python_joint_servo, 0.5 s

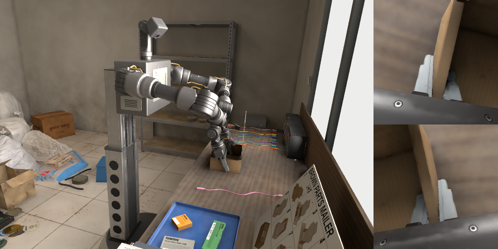R joints 83 11 -117 97 -60 -34 -7, 541 -93 24, 41 1 -91, 2 -100 0, 9. L joints 79 19 -111 100 -64 -36 -10, 538 137 22, 39 1 -92, 3 -100 0, 9. Torso joints 834. Base. Camera 637 -1297 611, -25 93 -29, 96 27 3
right.servo_j([1.447, 0.194, -2.034, 1.701, -1.050, -0.596, -0.124])
right.gripper.move(0.009)
left.servo_j([1.386, 0.324, -1.929, 1.740, -1.119, -0.633, -0.173])
left.gripper.move(0.009)
torso.move(0.834)
base.move(0.000, 0.000, 0.000)

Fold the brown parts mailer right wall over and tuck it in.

right.servo_j([1.446, 0.195, -2.034, 1.697, -1.046, -0.595, -0.129])
right.gripper.move(0.069)
left.servo_j([1.385, 0.324, -1.929, 1.737, -1.117, -0.631, -0.176])
left.gripper.move(0.035)
